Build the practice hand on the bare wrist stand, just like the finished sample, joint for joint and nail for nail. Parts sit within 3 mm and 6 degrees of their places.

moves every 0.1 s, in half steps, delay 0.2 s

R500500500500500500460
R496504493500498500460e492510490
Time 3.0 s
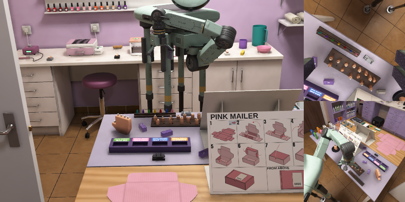C523 R504637719500600500585500553120e588605704

R487508480500498500460e480526474
R473516460500494500460e472528472
R460526440500490500460e469520477
R451534427500488500460
R447536420498488499460
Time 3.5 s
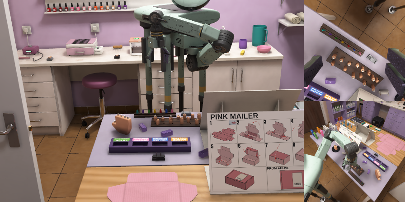C523 R499640712500600500583500556097e584609700

R442538412498486501460
R444538413498486501500
R444538413498486501500
R442538412498486501500
R442538414498488501500
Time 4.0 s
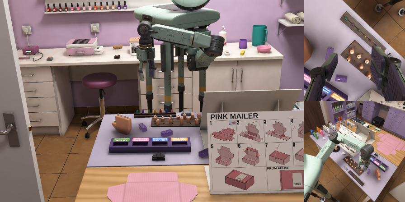C523 R485650690501600501576499566051e572613695

R442538412498488501500
R443540411498486501500
R442538412498486501500
R447536420498488501500
R450536425498488501500
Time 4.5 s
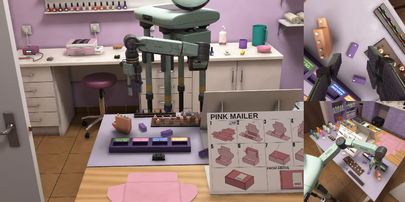C523 R469661666501600501567498574043e555620691

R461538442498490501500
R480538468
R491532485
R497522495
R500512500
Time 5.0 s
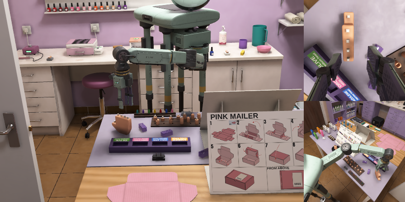C523 R459671651501600501561499580043e538627691

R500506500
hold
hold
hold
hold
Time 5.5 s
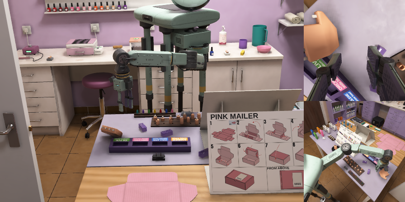C523 R459674651500600500561500579044e539629690

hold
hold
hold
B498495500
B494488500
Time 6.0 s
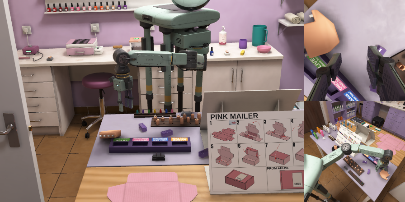C523 R459674651500600500561500579044e539629690

B489480500
B486474499
B483469499
B481464500
B480462500
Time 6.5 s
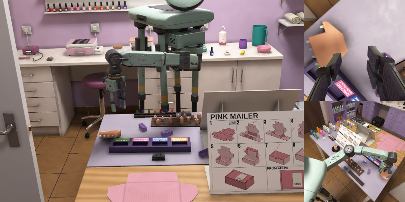C523 R448674651500600500561500579043e530629689

B481462499
B481464499
B483467500
B485471500
B489478500
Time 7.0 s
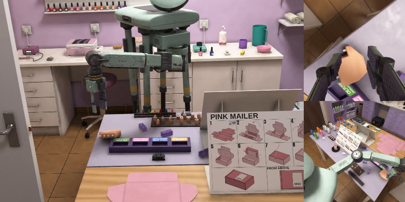C523 R425674649500600500561500579043e507629688

B492486500
B496494500
hold
hold
hold
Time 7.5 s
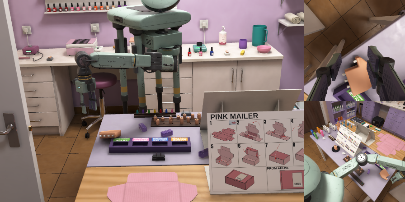C523 R415674649500600500561500579043e495629687

hold
hold
hold
R506502493500486500540
R511506488499472498540
R514508485499468498540
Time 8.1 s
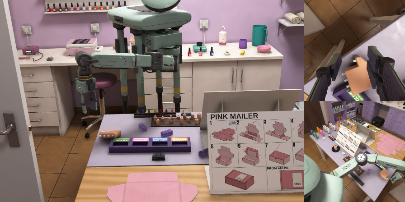C523 R415674648500600500561500579043e495629687

R514508485499466498540
R515506483497464497540
R515506483497464497540
R515506483499464498532
R514508485499464498500
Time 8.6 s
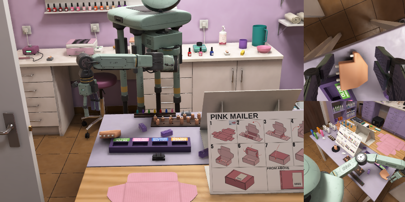C523 R419676645503600499535500594072e496629687

R514508485499466498500
R516508486499466498500
R516508486499466498500
R514508485497464497500
R514508485497464497500
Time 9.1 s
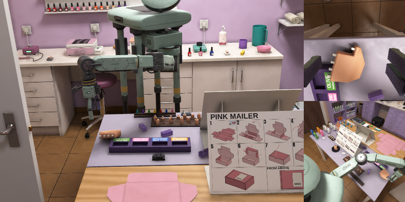C523 R423677640505600499501501600104e497629686

R512506485499466498500
R515506483499466498500
R514508485497464497500
R514508485497464497500
R515506483499464498500
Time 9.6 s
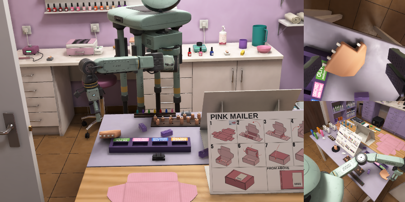C523 R427679636508600499468503595104e496630686

R514506485499466498500
R514508485499466498500
R514508485499464498500
R514506485497464497500
R514506485497466497500
